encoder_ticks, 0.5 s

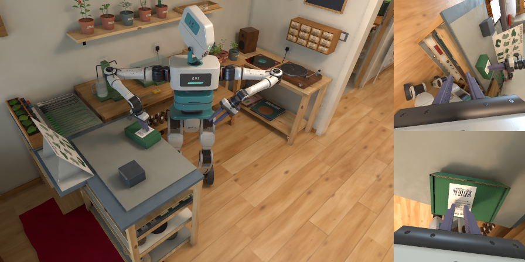R joints 90 95 -104 131 -84 82 79, 242 -339 96, -18 19 -96, -70 -72 -1, 26. L joints 109 78 -118 142 -73 42 57, 299 109 190, 7 -69 -72, 7 -72 69, 40. Torso joints 385. Base. Camera 1751 -194 1307, -77 11 -63, 10 99 5
3075,3125,860,3544,1089,2975,2949,26,3283,2940,705,3661,1218,2520,2698,40,385,0,0,2048

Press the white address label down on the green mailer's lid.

3048,3133,845,3597,1055,2940,2992,26,3284,2936,706,3660,1217,2519,2701,40,385,0,0,2048
